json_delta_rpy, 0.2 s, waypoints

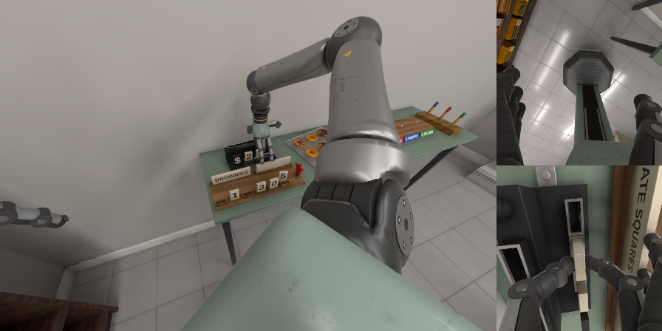R 464 -537 66, -10 6 -99, -88 46 11, 7, tips 0 -13 144, 23 78 145, 0 11 147, -23 78 145. L 392 123 350, 0 0 -100, 0 -100 0, 126, tips 0 76 145, 23 -74 147, 0 -74 147, -23 -74 147. Base. Head -48 46. Camera 107 -61 578, 46 -51 -72, -74 -67 0

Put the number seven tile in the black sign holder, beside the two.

{"right": {"position": {"x": 0.2, "y": 0.4, "z": -1.0}, "rotation": {"roll": 0.1, "pitch": 0.1, "yaw": 0.0}, "grip": 0.08, "thumb": {"thumb_x": 0.0, "thumb_y": -0.8, "thumb_z": -0.1}, "index": {"index_x": 0.0, "index_y": 0.4, "index_z": -0.1}, "middle": {"middle_x": 0.0, "middle_y": 0.7, "middle_z": -0.2}, "ring": {"ring_x": 0.0, "ring_y": 0.4, "ring_z": -0.1}}, "left": {"position": {"x": 0.4, "y": -0.1, "z": -0.2}, "rotation": {"roll": -0.1, "pitch": -0.1, "yaw": 0.0}}, "base": {"forward": 0.4, "left": 0.3, "turn_left": 0.1}, "head": {"pan": 1.0, "tilt": -0.3}}
